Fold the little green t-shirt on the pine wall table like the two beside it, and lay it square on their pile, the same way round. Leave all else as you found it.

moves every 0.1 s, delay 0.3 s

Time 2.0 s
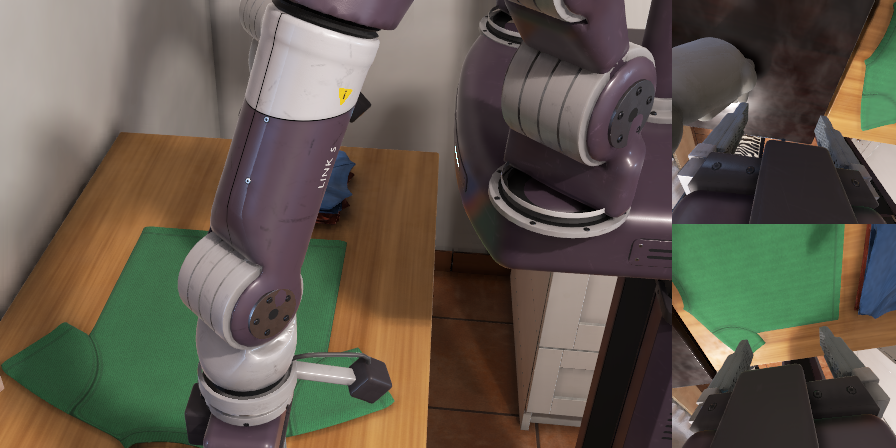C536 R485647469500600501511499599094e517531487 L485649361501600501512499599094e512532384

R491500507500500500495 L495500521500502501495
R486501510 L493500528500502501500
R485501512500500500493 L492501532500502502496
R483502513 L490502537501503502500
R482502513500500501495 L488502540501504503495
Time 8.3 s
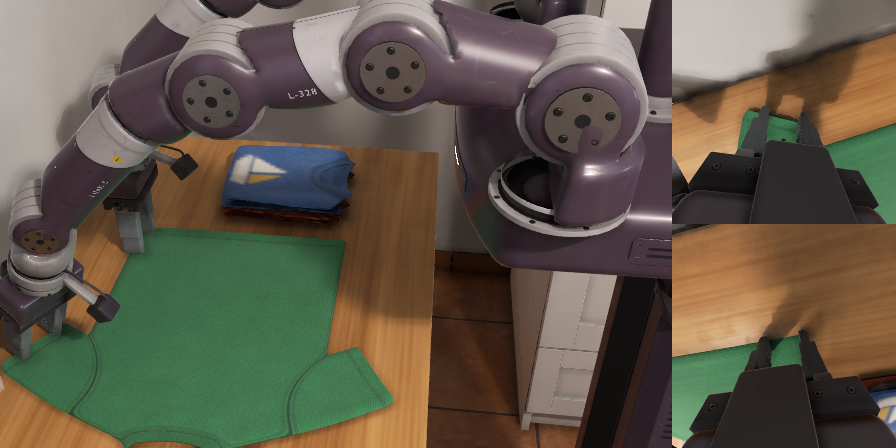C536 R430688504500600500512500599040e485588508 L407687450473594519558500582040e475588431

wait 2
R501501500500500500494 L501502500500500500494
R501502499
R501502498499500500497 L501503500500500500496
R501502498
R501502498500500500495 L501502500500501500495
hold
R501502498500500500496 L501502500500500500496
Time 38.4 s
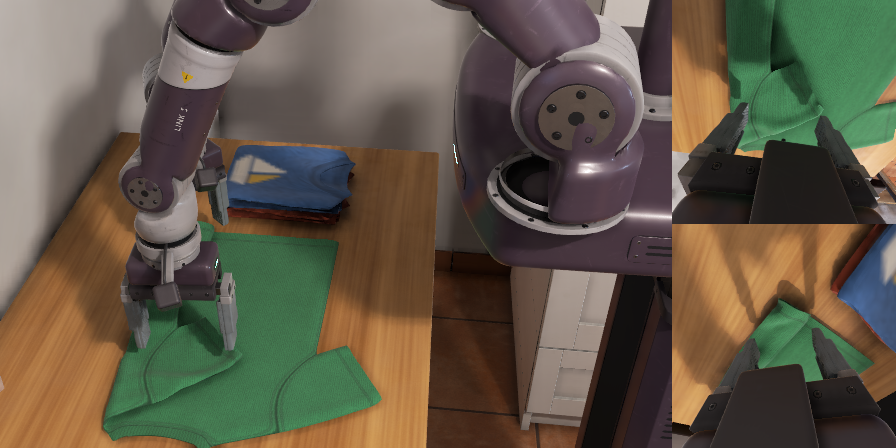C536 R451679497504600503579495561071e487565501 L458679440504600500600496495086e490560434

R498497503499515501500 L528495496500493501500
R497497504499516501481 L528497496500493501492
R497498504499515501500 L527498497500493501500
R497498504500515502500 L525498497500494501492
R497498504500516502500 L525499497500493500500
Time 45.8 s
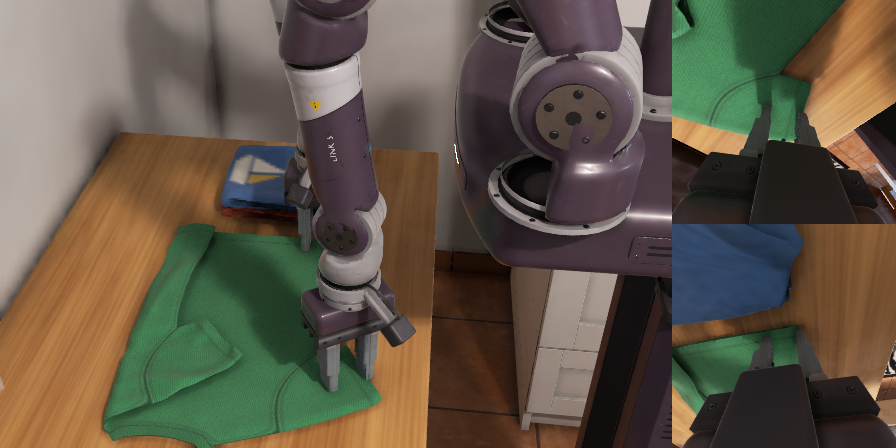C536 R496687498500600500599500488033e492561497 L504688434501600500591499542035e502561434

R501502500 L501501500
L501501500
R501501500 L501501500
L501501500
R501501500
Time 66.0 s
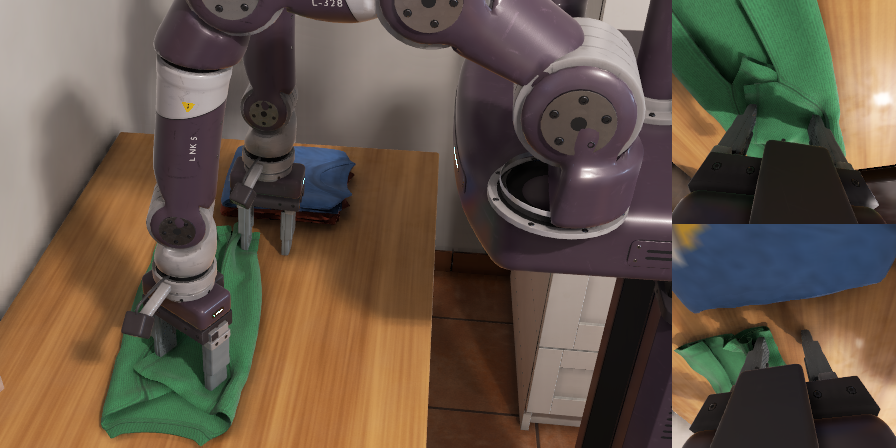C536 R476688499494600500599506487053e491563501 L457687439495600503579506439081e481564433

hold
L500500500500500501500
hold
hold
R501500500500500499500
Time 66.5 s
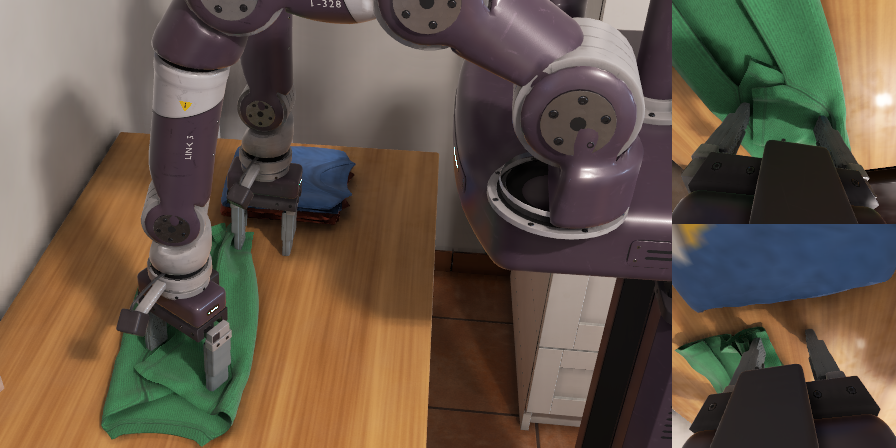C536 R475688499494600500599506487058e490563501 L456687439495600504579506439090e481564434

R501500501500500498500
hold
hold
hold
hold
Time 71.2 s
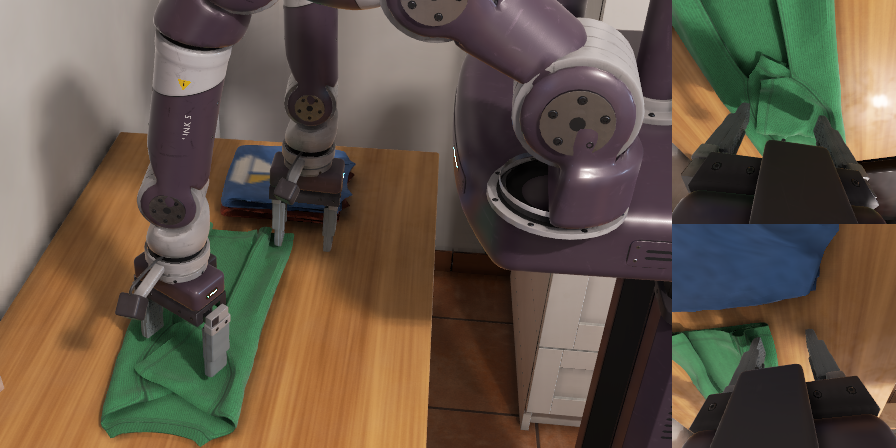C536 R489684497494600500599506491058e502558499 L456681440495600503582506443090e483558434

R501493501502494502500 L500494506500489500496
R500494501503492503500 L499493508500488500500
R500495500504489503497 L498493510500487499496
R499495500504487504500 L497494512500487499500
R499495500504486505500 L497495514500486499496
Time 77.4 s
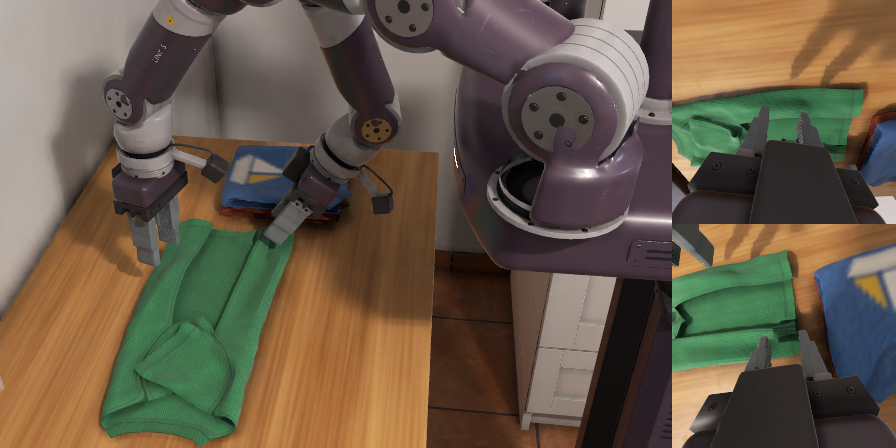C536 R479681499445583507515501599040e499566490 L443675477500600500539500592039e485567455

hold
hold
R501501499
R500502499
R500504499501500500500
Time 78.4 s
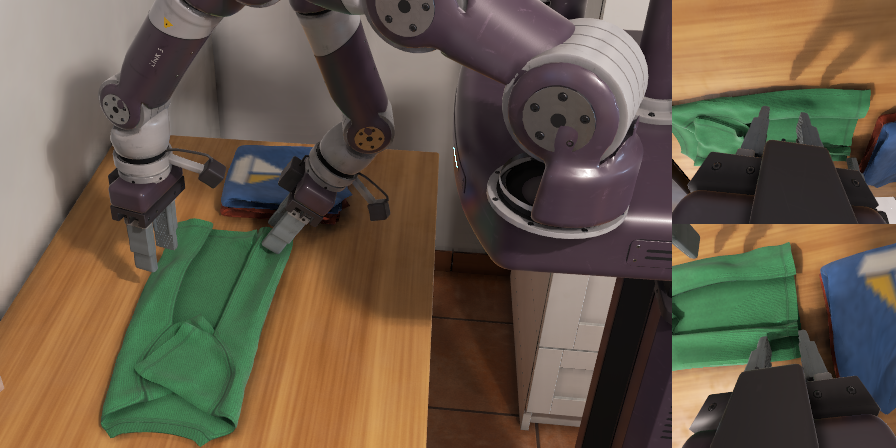C536 R478684498446584507513499599040e499569489 L442675476500600500538500592039e485566455

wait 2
R501501499
R501502499
R501502500
hold
R501501500
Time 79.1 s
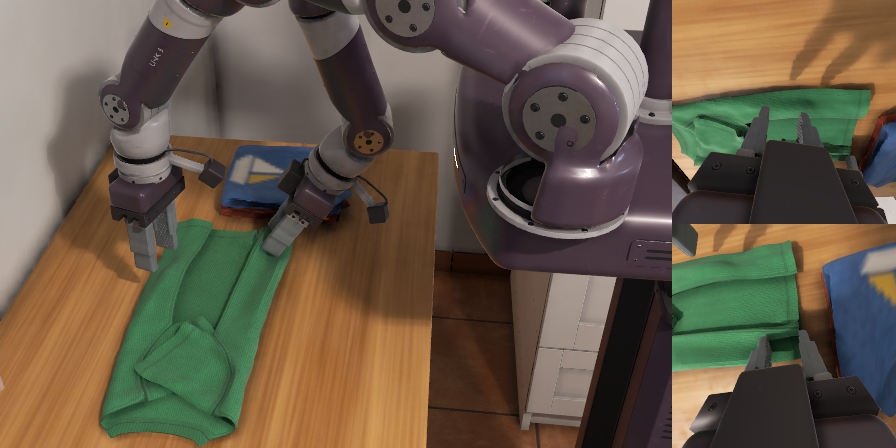C536 R478685498446584507513500599040e498570489 L442675476500600500538500592039e485566455

R501502500
hold
R501501500
hold
R501501500
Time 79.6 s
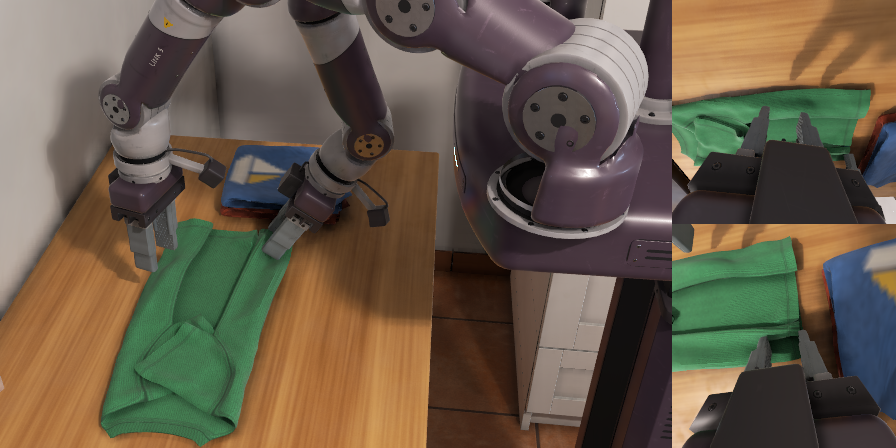C536 R478687498446584507513500599040e498571489 L443675476500600500538500592039e485566455

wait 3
R501501499
R500501497500500499492
R500501497
R501501497500500500497
R501501497
R500501497500500500494
R500501497
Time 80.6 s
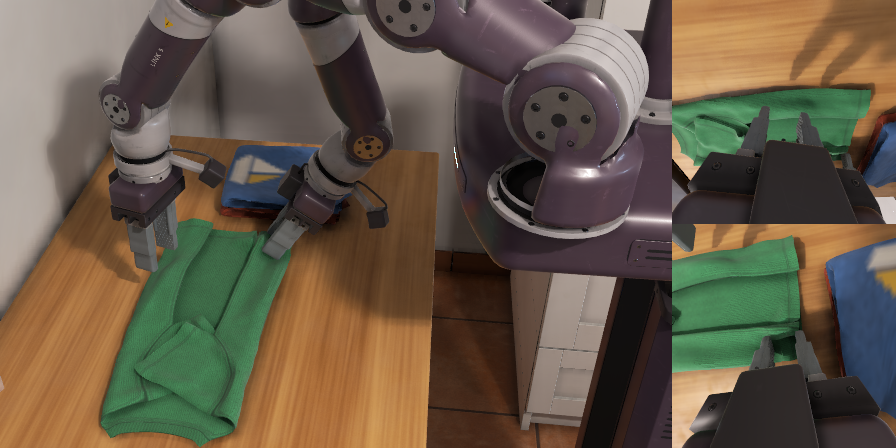C536 R478687497446584507513500599029e499571488 L443675476500600500538500592039e485567455

R501502497500500500495
R501501497
R501501497500500499494
R500502496
R500501496500500500493
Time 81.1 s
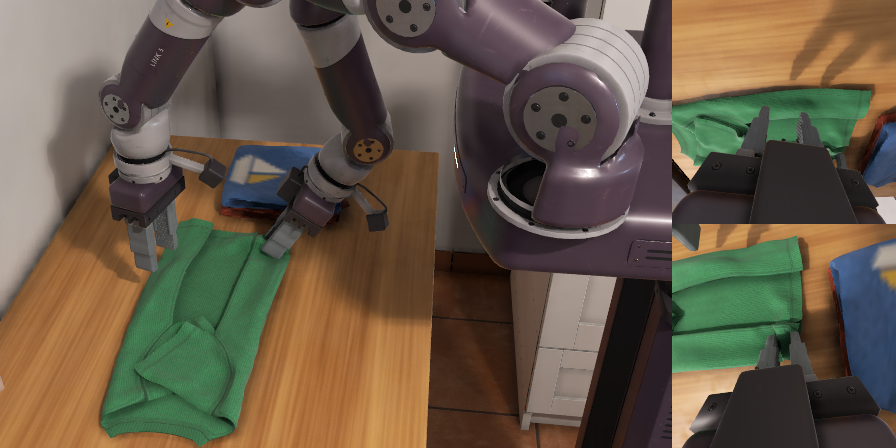C536 R478687496445583507513500599018e499571486 L443675476500600500538500592039e485567455

R500501497500500500493
hold
hold
hold
hold
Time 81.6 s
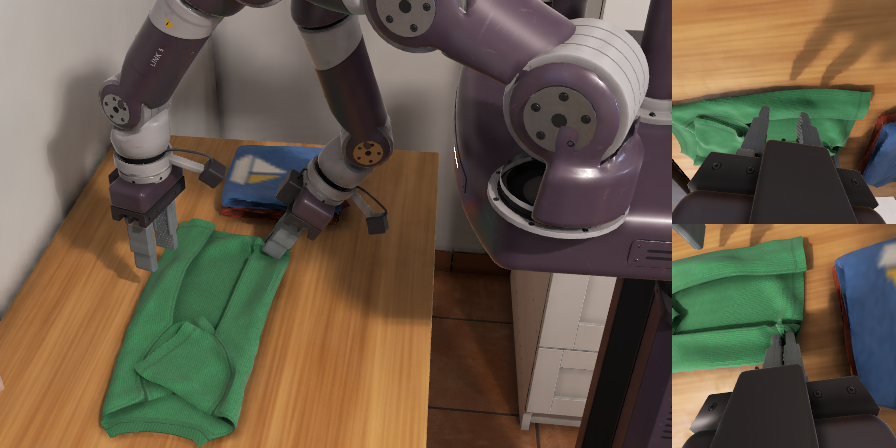C536 R478687494446584508513499599007e500571485 L443675476500600500538500592039e485567455

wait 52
R501500499497500500500
R501500499493500500500
R501499500490500500500
R501499500488500500500
R500499500486499501500
R500497500485499501500
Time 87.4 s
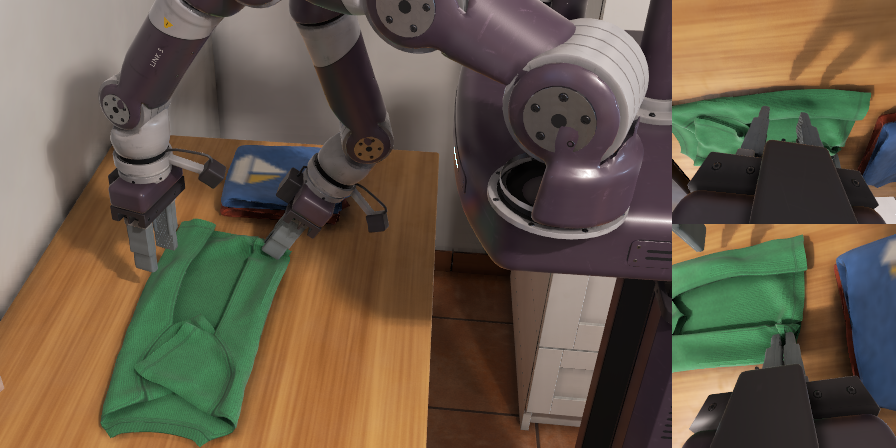C536 R478686494446584501513507599006e498570489 L442675475500600500538500592039e485567455

R501497499484500501500
R501497499484500500500
R501496500485499500500
R501496500487499501500 L501499500
R501497500489500501500
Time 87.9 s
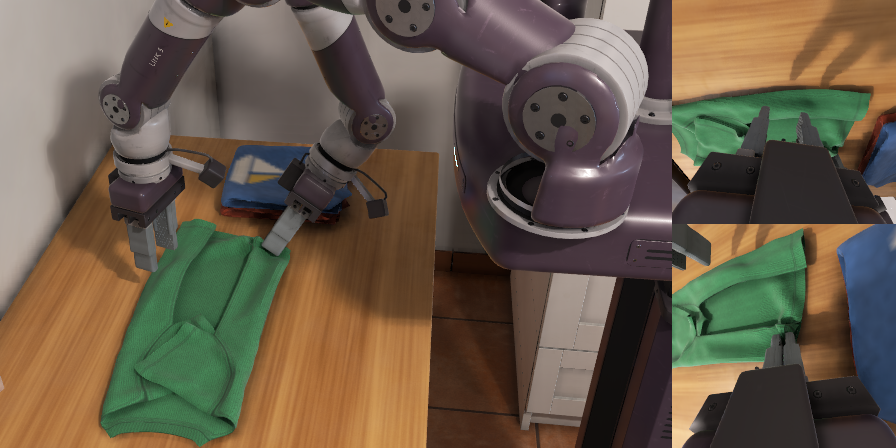C536 R478685494444581479512533594006e495572504 L442675476500600500538500592039e485566455

R501497499491500500500
hold
hold
hold
L501499504
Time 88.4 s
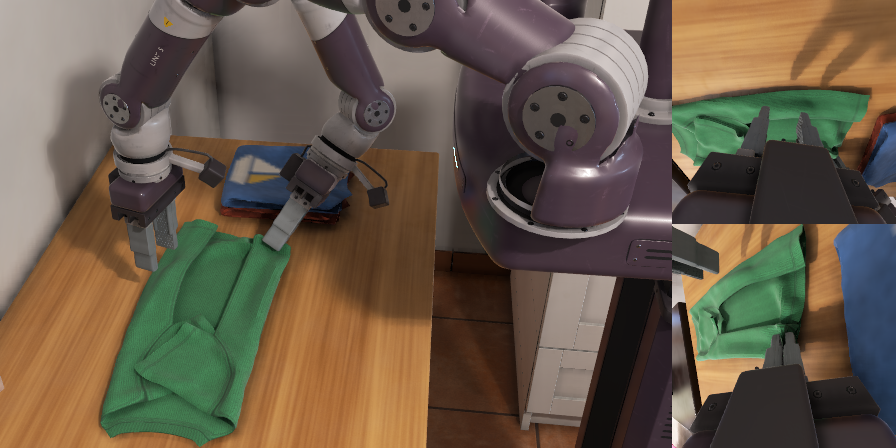C536 R478684495444575465512548587006e495574515 L442675476500600500538500592039e485566455

L501499509500499500500
L502500512
L503500515500499500500
L503500517
L503501518500498500500
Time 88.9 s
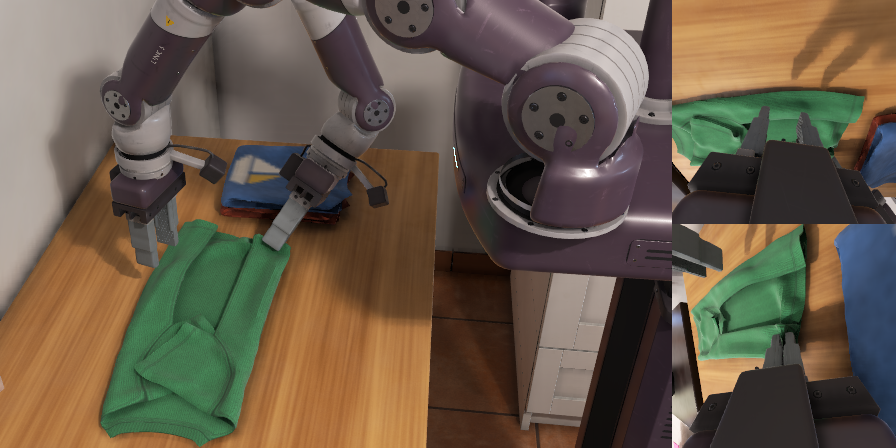C536 R478684495444575465512549587006e494574515 L443675479500600500537500593039e486568457

L503501519
L503502520501498500500
L503502520501498500500
L503503520
L503504518500499501500
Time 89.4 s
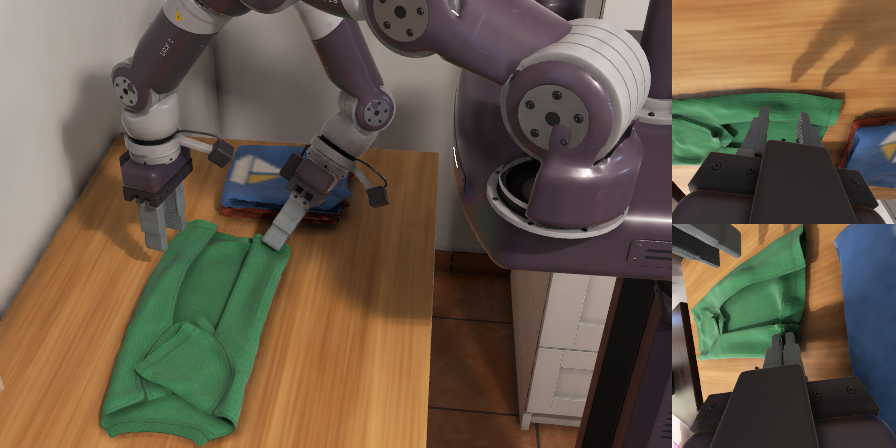C536 R478684495444575465511549587006e494574515 L444676489500600500535500594039e487572462

L504507516
L504509515501499500500
L503509513501499500500
L502507510
L502506507500499500500
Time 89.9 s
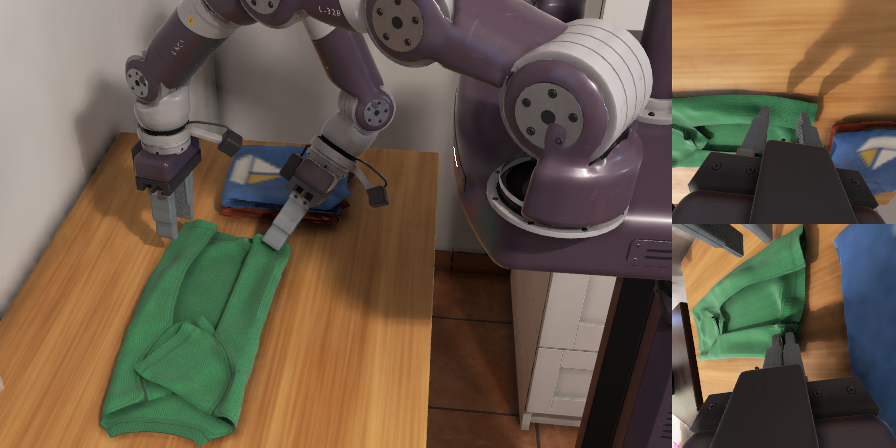C536 R478684495444575465511549587006e494574515 L445679499500600500533500595039e490579467

L502503504
L501500501
hold
hold
hold
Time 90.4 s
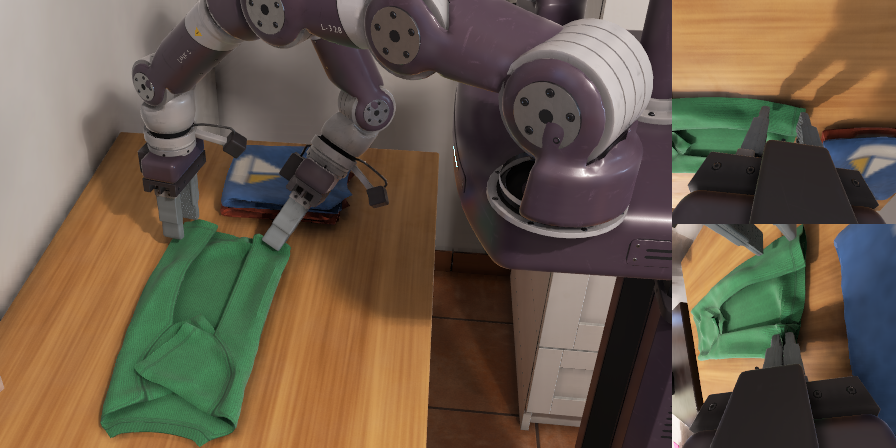C536 R478684495444575465511549587006e494574515 L446682503500600500531500595039e490584469

hold
hold
L501499498
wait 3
L501500500
L501502500
L501504500
L501505500501500501500
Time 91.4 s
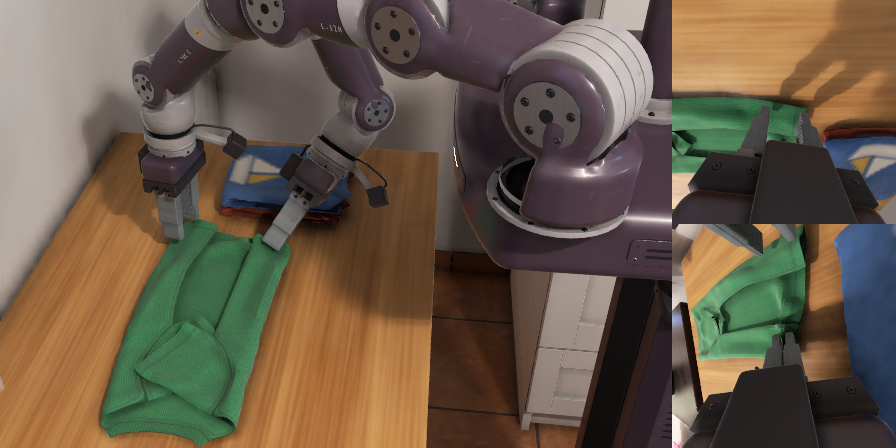C536 R478684495444575465511549587006e494574515 L446682502500600500531500595039e490584469

L501506501
L501506501
L501505500
L501503500
hold
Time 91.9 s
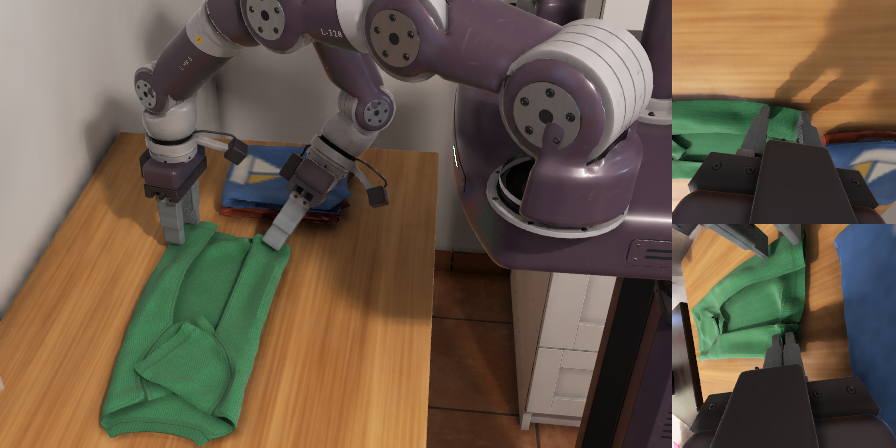C536 R478684495444575465511549587006e494574515 L446685503500600500531500595039e490587469

hold
hold
L501500499
L500501499
L500502499
L501503499
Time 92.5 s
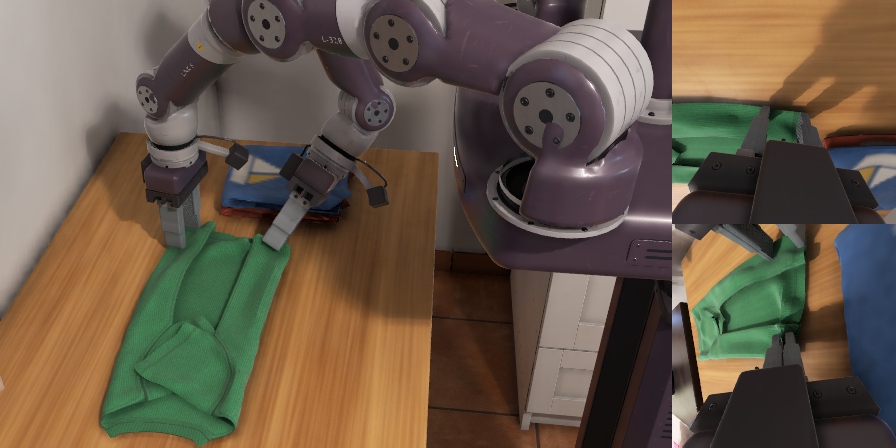C536 R478684495444575465511549587006e494574515 L446687503500600501531500595039e490588469

hold
L501502499
hold
L501502499
hold
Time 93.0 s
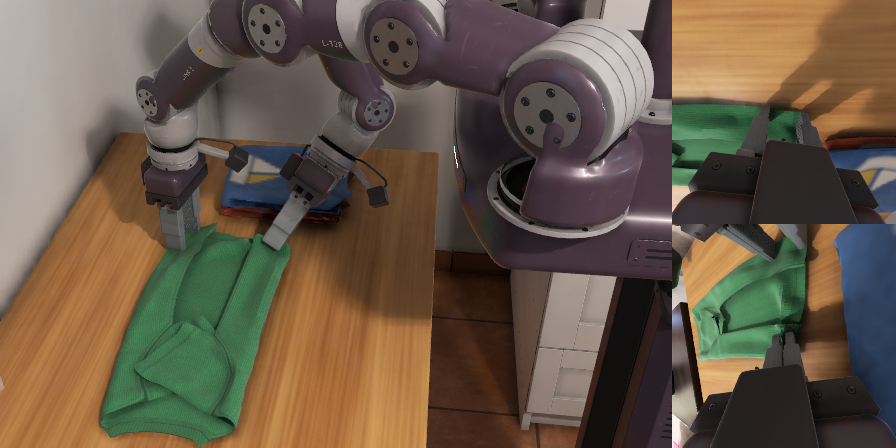C536 R478684495444575465511549587006e494574515 L446688503500600501531500595039e490589469

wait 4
L501502498
L500502497500500500493
L500502496
L500502495500500500495
hold
L501502496500500501495
L501502495
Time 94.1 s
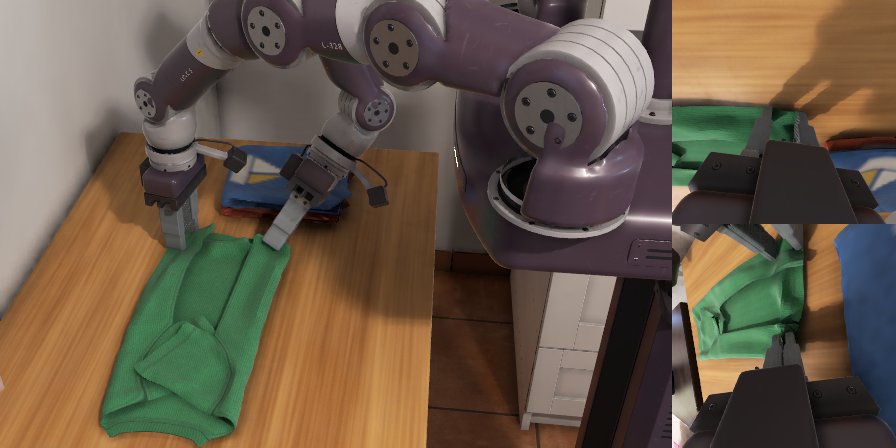C536 R478684495444575465511549587006e494574515 L446688503500600501532499595028e490589469

L500502495499500500494
L500503495
L500502495500500500495
L500502494
L500503495500500500493
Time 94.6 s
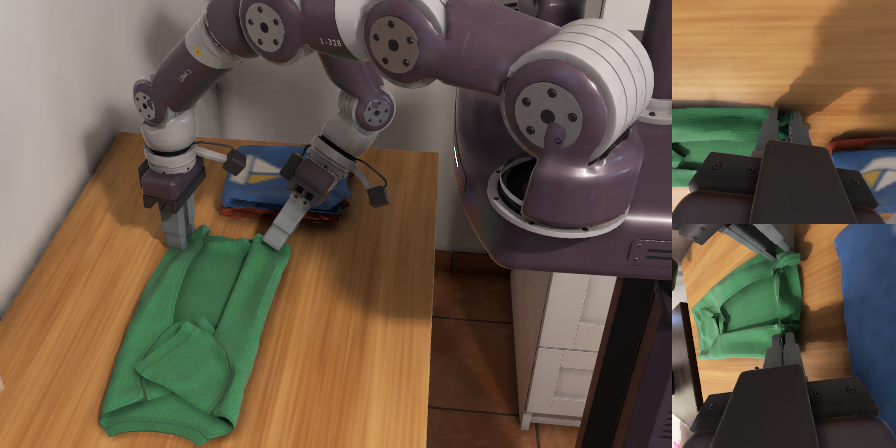C536 R478684495444575465511549587006e494574515 L445688501500600500532500595018e490589468

L501502496
L502502497499500500503
hold
L501502498500500500495
hold
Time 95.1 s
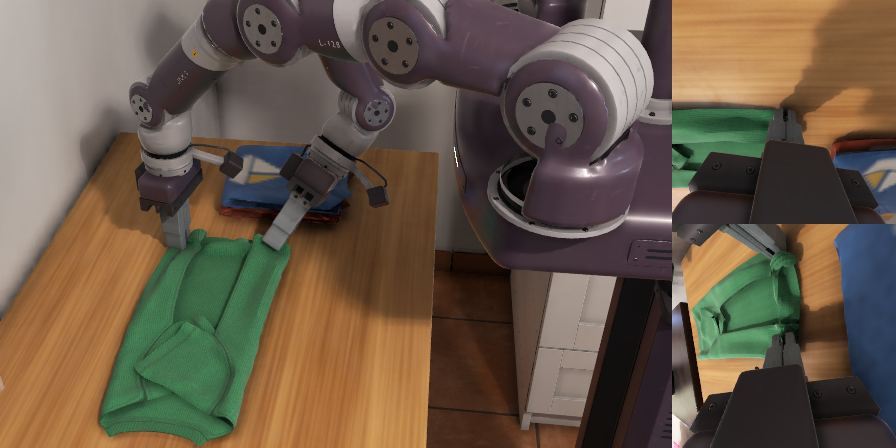C536 R478684495444575465511549587006e494574515 L445688500500600501532499595005e489588467

L502503498
hold
L502502498
hold
hold
hold
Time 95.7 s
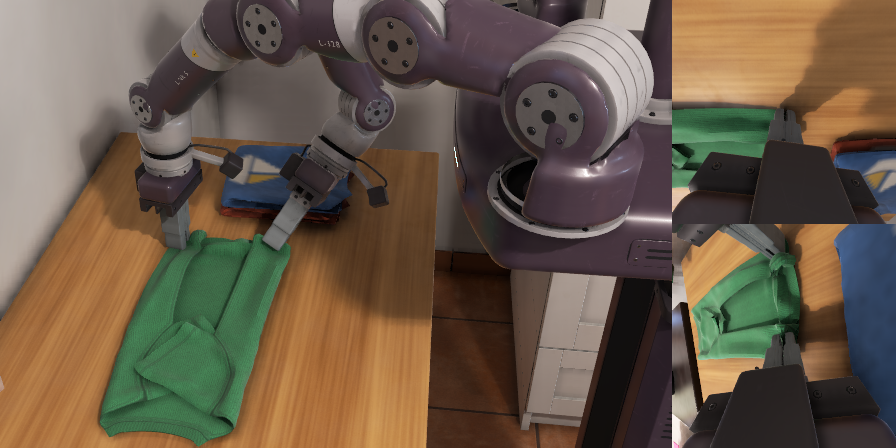C536 R478684495444575465511549587006e494574515 L445688500500600501532499595003e489588467

R501498499 L502500498501500500500
R500496498 L501498497502499500500
R500494498 L501495497503499500500
R500493497 L501493496504499500500
R501493497501499500500 L500490496505499499500
R501492497 L499490496506498499500
R500491497 L500490496506498499500
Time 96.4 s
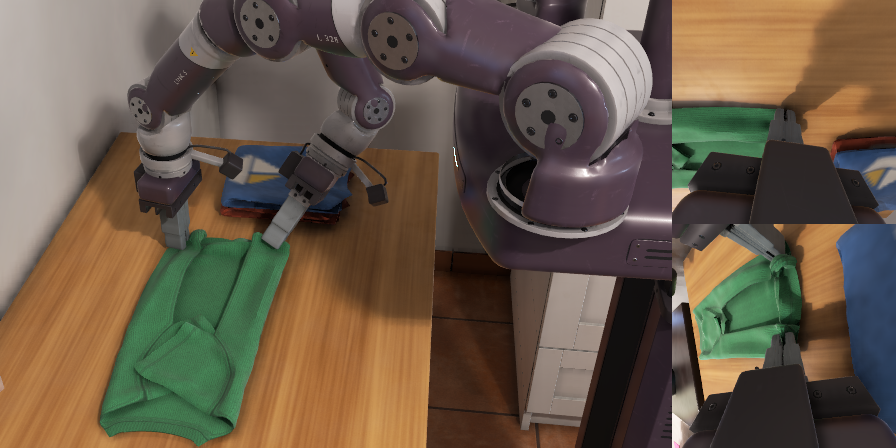C536 R478682494444575465511549587006e495572514 L445687499500600504531496595003e488584466

R500491496 L500488496506499499500
R500490496 L500487496507499498500
R501490496501500499500 L499487496507498499500
L500492497
hold
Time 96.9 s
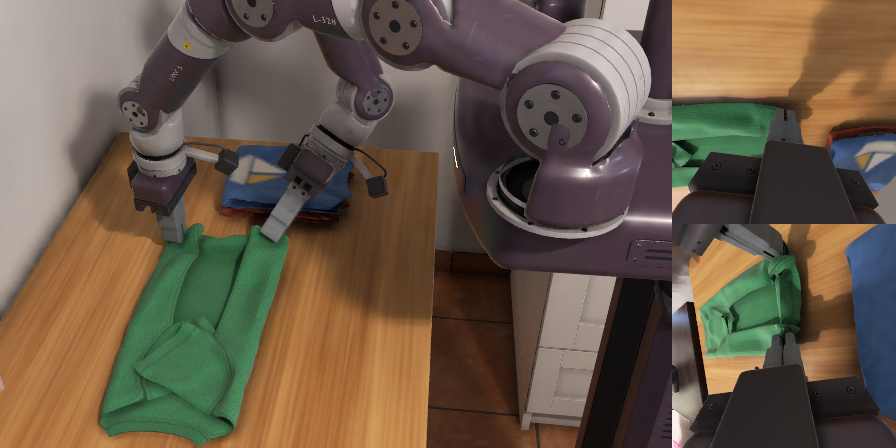C536 R477678493444576465511548587006e496567512 L444682497502599515528485595003e486577461

R500499500
hold
hold
L501499499501500500500
R501498498 L501497498
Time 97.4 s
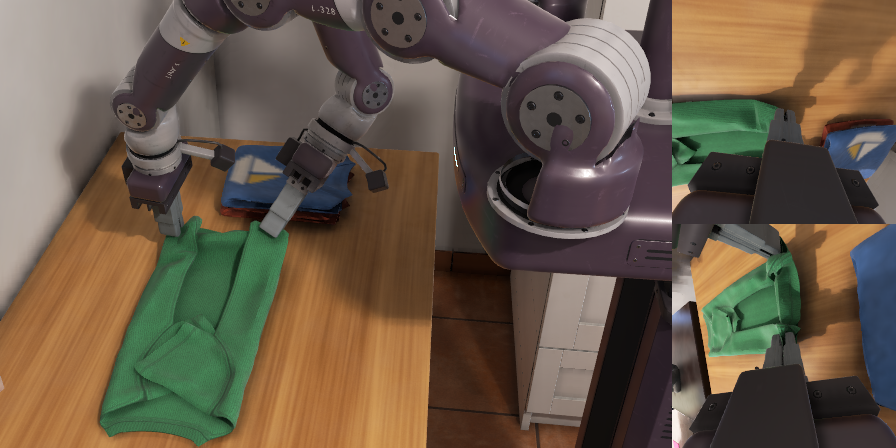C536 R477676492445576466511547588006e496565511 L444679497502598520526480594003e486575460

R500494497 L500493497502499499500
R500490495 L500490495503499499500
R500487493 L500487492504500499500
R500486491 L500484490504499499500
R499484489 L501483489505499499500
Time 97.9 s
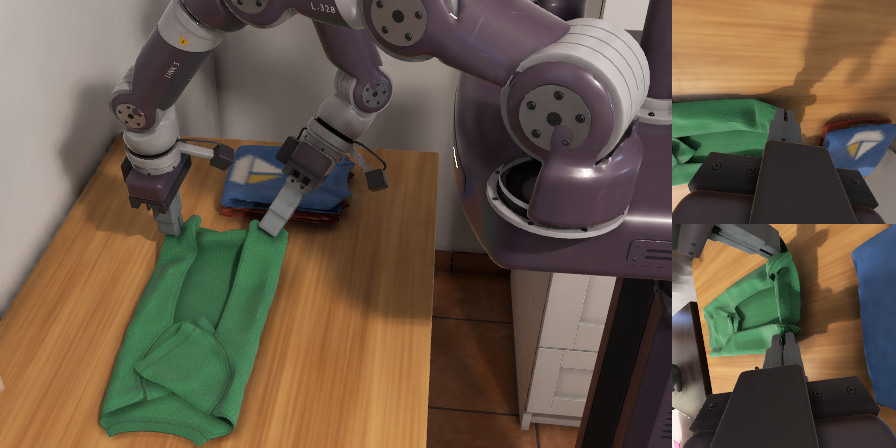C536 R477675492445576466511547588006e497562510 L444677496503598522526478594003e486572459

R499483488 L500482487506499499500
R499484486 L500482485506499498500
R498484484 L499483483506499498500
R498484482499499500500 L499485482506499498500
R498486480 L499486480506499498500
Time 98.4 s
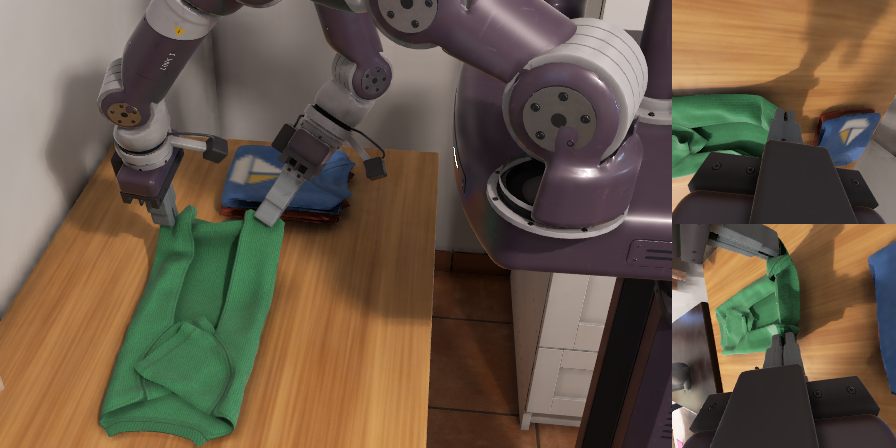C536 R477667486445577466511547588006e501554504 L443669491503595531524469592003e485564451

R498486477 L499485476506499498500
R498486474 L499487473505499499500
R498487472500499499500 L498488471505499499500
R497489470 L498489470504499498500
R497492471 L498491471504499498500
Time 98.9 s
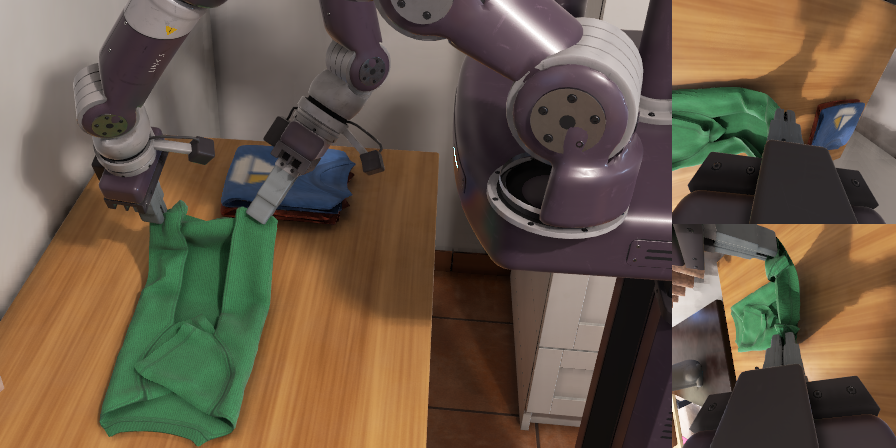C536 R475659476445576465511547587006e507546494 L442661480506591542521458588003e484558440

R497494472 L498494472504499499500
R498496473 L498497473504499499500
R499500474500499499500 L499500474503499499500
R498502475 L499503475
R497504477 L498505477501499499500
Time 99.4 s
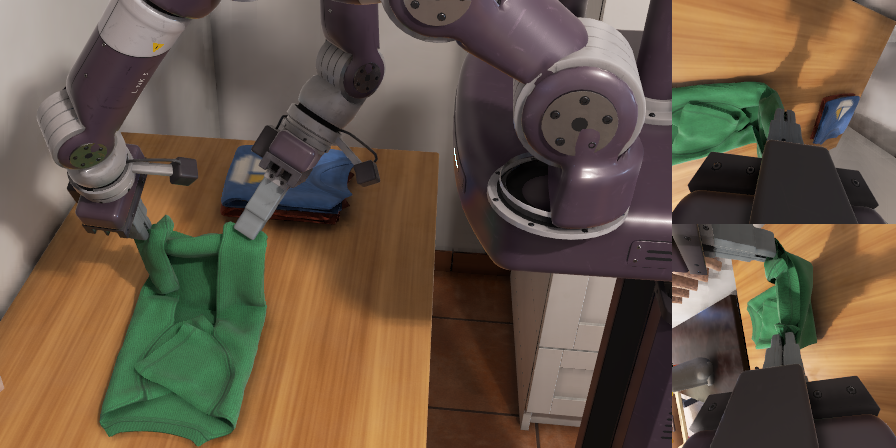C536 R472655460446577465511547587006e512542483 L440657464506587549518450585003e482556428

R499506479 L499507479
R499507480 L499508480501500500500
R499508482 L499509481501500500500
R499509484 L500509483
R499509485 L500509486501499500500
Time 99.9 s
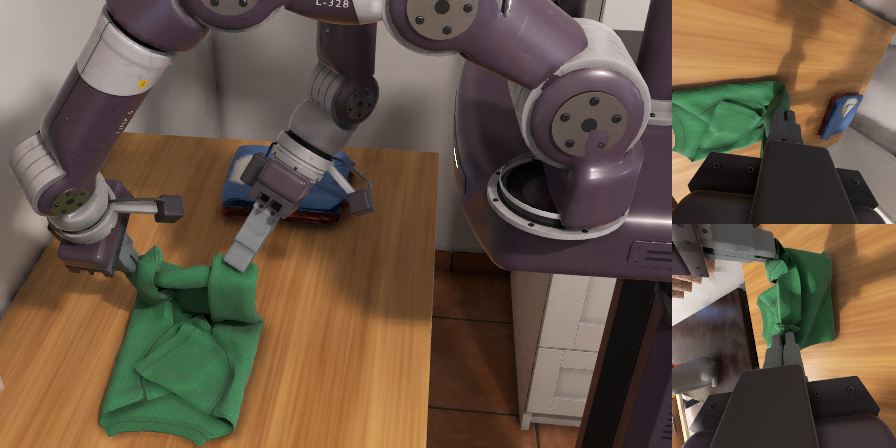C536 R471657447447578465511547588006e514546475 L438659451507585552516447583003e480559420

R500509487 L500509488
R500508490500499499500 L499507490501500500500
R500505493 L500506492
R501502497499500500500
hold
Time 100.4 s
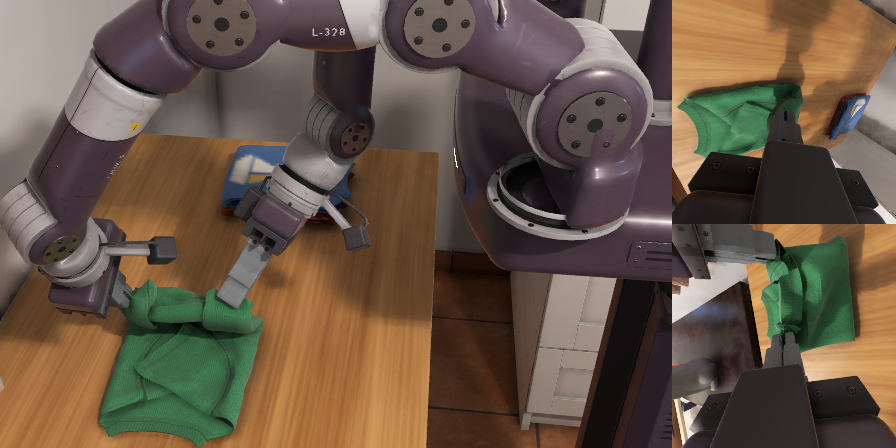C536 R470663438448578465511547588006e514552470 L437665442507584554516445582003e479565414

hold
R501499501
hold
hold
L501499502
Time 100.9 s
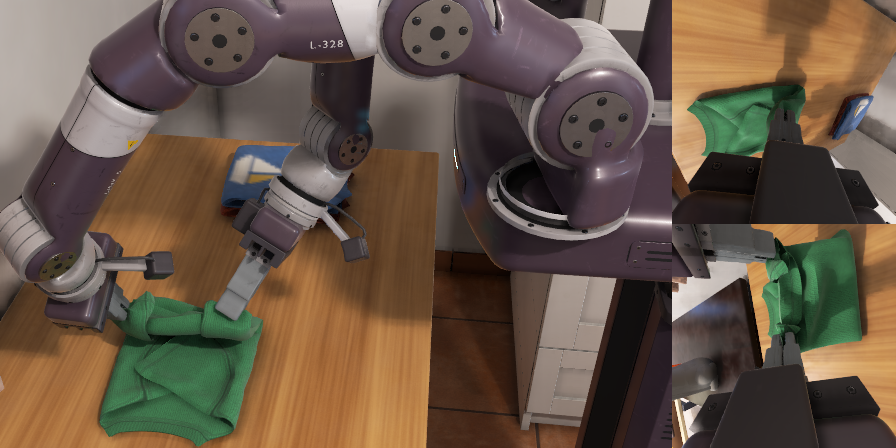C536 R470664437448578464511547587006e514553469 L437666441507584554516445582003e479566414

hold
hold
hold
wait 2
R501501498 L501500497
R500504495 L500502493500499500500
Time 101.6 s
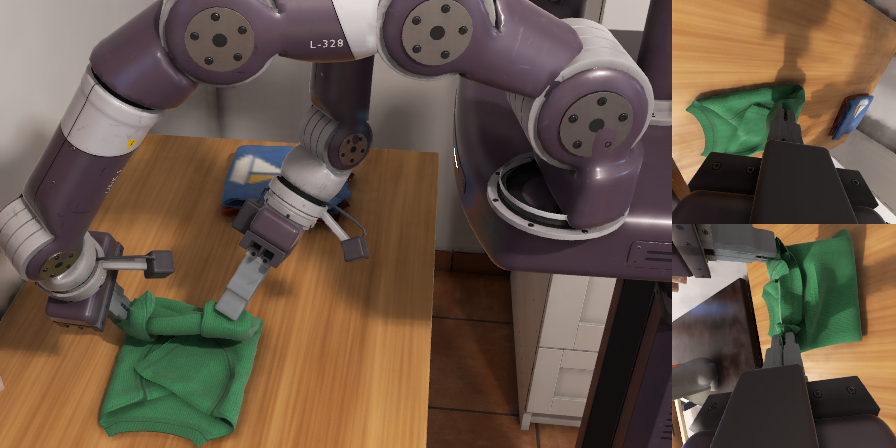C536 R469664437448578464511547587006e513553469 L437666441507584554516445582003e478566414

R500506493 L500504489
R499507492 L500505487
R499509491501500500500 L499506485
R499510491 L499508485499499500500
R500511491 L500510485
R500512492 L500511486
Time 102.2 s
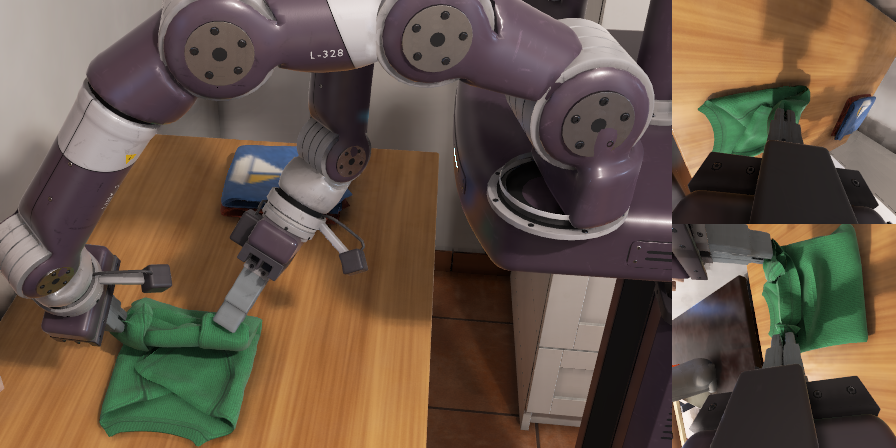C536 R469667433448578465511547588006e513557466 L437668436507583555515445582003e478569410

R500512492 L499511486
R500512493499500499500 L499512487
R500512494 L500513489
R500510495 L500512491
R501508497 L500510493
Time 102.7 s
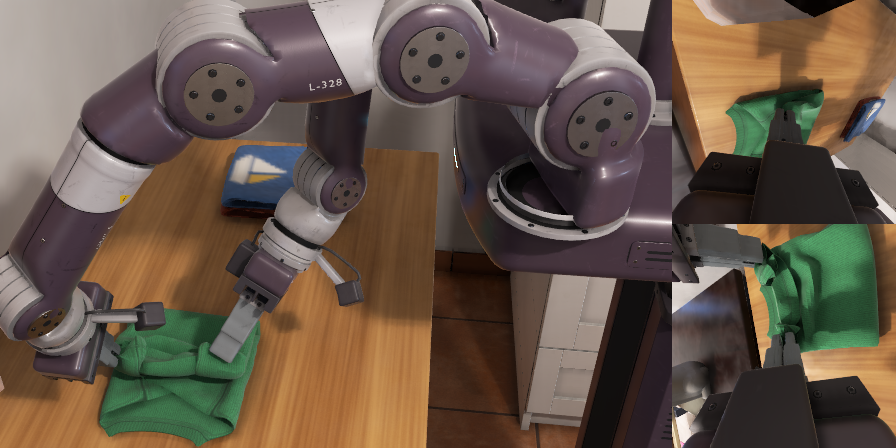C536 R468674428448578465511546588006e513564462 L436674427507584554514445583003e477576405

R501506498 L501508496
R501503499 L501503498
L501500500
hold
L501499501
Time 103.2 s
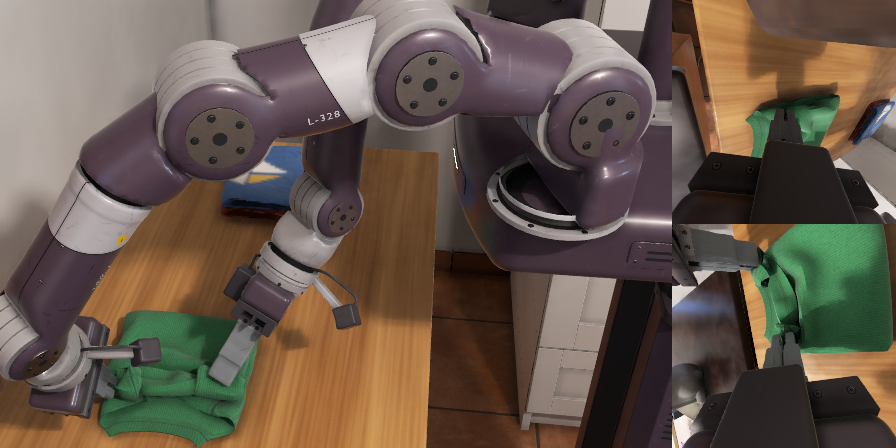C536 R467679425449578465511547588006e512568461 L435681423507584554514445583003e477581403

hold
hold
R501499502
hold
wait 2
R500501499500499499500 L501501499
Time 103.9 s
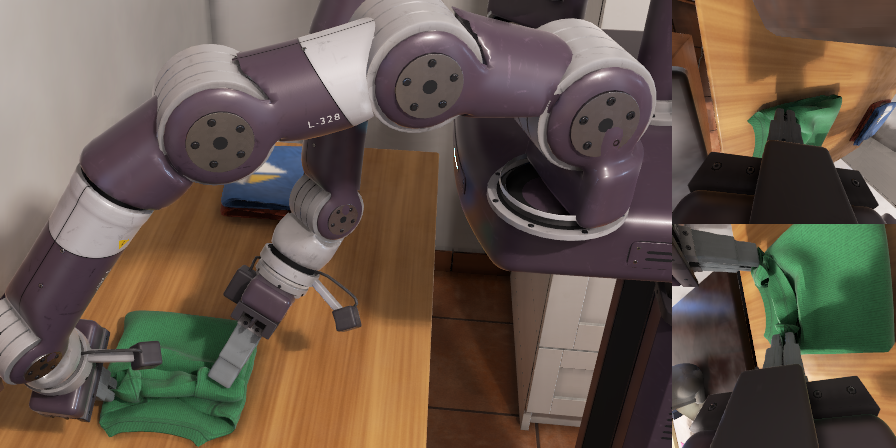C536 R467679426449578465511547588006e512568461 L435681423507584554514446583003e477581403

R500504497500499499520e498502502 L501503498500500500519e496503497
L501502498
hold
L501499501
R501497501 L501498501
R500493501 L502493500497503502500
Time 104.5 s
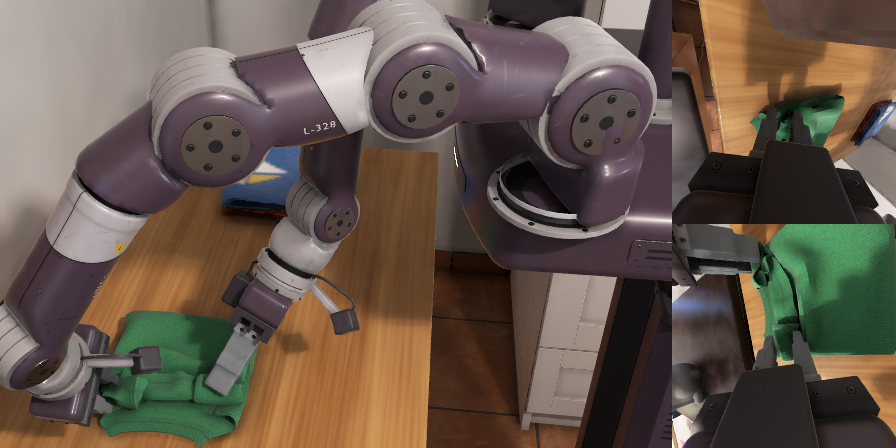C536 R467681425450579464511547588026e512570461 L435682422507584554514445583022e476582402

R499488501 L504487498493507505500
R499485502 L505484498491508506500
R499485502 L506483498491509505500
R499486502 L506484498491509505500
R498486502 L505486498491508504500
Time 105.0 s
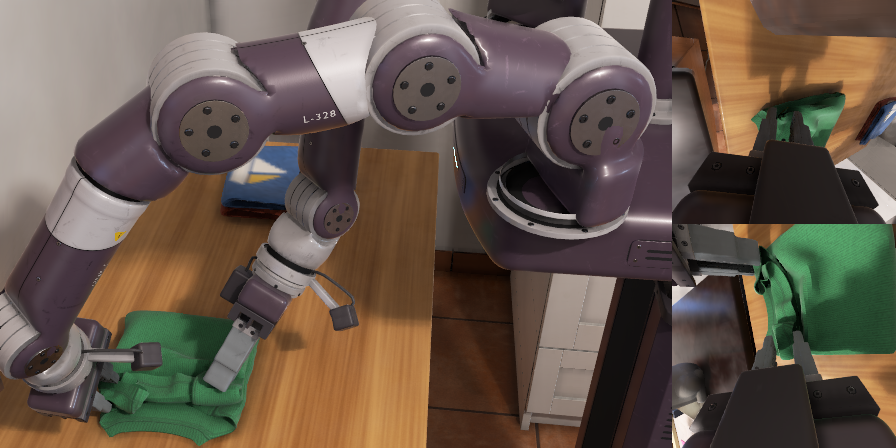C536 R467677425450579464511547588026e512566462 L436679421506587548522452585022e477574404

R499491501 L503491499494505502500
R500496501 L502495500498502501500
hold
hold
L501499501
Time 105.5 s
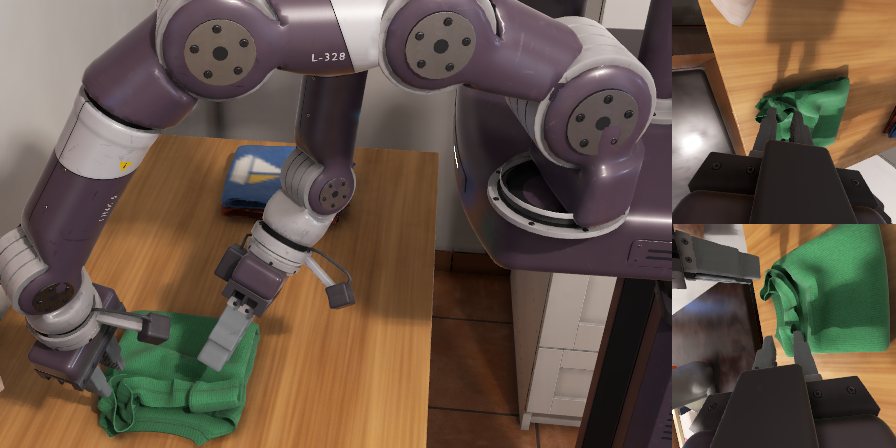C536 R466671426450579464511547588026e513562463 L438673420504593536535465587022e478565407

hold
R501499502500500500481
R501499505499500499500
R501499509498499499500
R501499512497499499500
R501500514496499498500 L501499501500501500500
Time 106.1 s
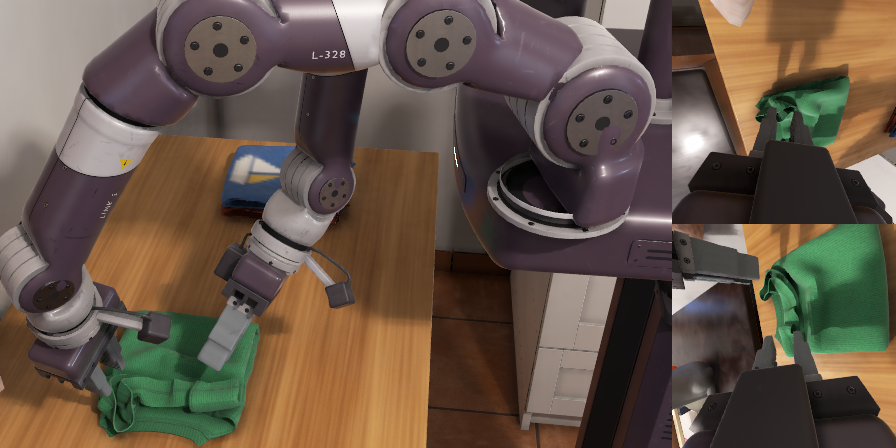C536 R466671426450579464511547588005e512561464 L438672420504593536535465587022e478565407

R500501516496499498500 L502498501500503501500
R499500517496498498500 L503498502499506502500
R498500517495498497500 L504497502499508503500
R497501518495498497500 L504497503499510503503
R497502518495498497500 L505497503499511504500
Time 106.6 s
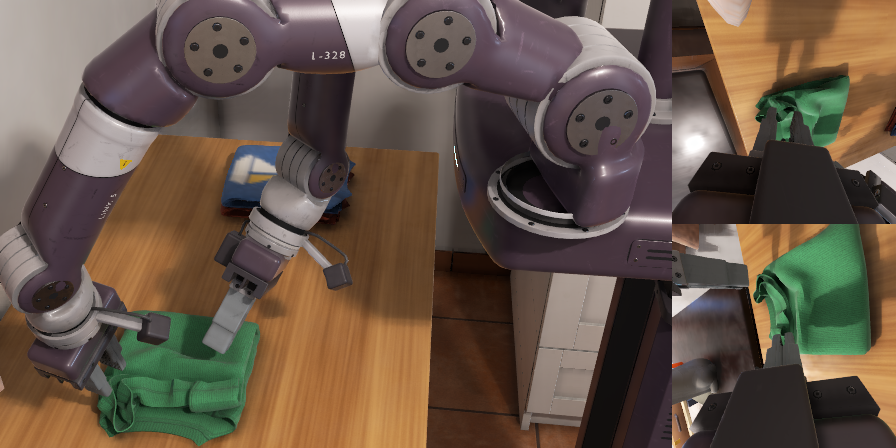C536 R466672433453578459511551585004e508561470 L438672420505593536538465586022e479564408

R496503518494498497500 L505497503499512504508
R494503518494497497500 L505497504499513504500
R492504518495497497500 L506498505499514505508
R490505517495497497500 L507498505499515505500
R489505515495497497500 L507498504499516505510
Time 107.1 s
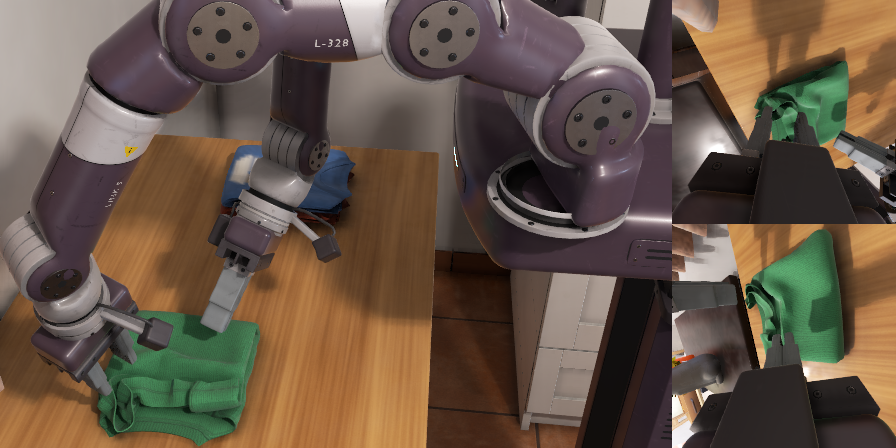C536 R463673443459576450511559580004e501563481 L440671421505594533557470577033e479562409

R492506512495497496500 L507498505499516505500
R495508508496498497500 L508498505499517506509
R499511505498499499500 L508498506499517506500
R501512502499499500500 L509498506499517505510
R501512501 L509499506499516505500
